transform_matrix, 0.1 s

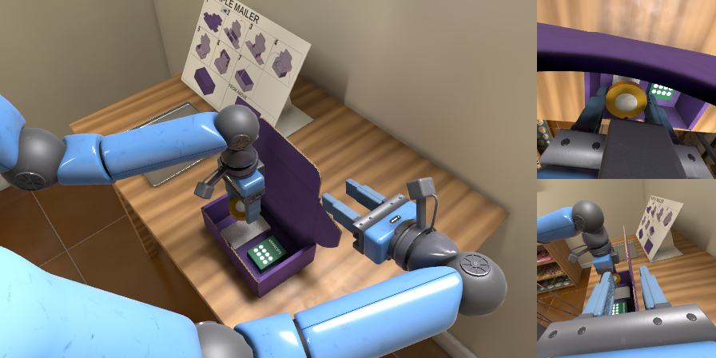R 534 -174 276, 7 96 -26, 100 -8 -1, 40. L 471 16 105, 0 0 -100, -8 -100 0, 59. Base. Camera 203 -388 774, 41 49 -77, 76 -64 0
right matrix: 0.029 0.997 0.074 0.534 0.255 -0.079 0.964 -0.174 0.966 -0.009 -0.257 0.276; gripper: 0.040
left matrix: 0.997 -0.080 -0.003 0.471 -0.080 -0.997 0.000 0.016 -0.003 0.001 -1.000 0.105; gripper: 0.059
base: 0.000 0.000 0.000

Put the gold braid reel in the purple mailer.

right matrix: 0.029 0.997 0.074 0.534 0.255 -0.079 0.964 -0.174 0.966 -0.009 -0.257 0.275
left matrix: 0.997 -0.080 -0.001 0.472 -0.080 -0.997 -0.001 0.016 -0.001 0.001 -1.000 0.100; gripper: 0.058
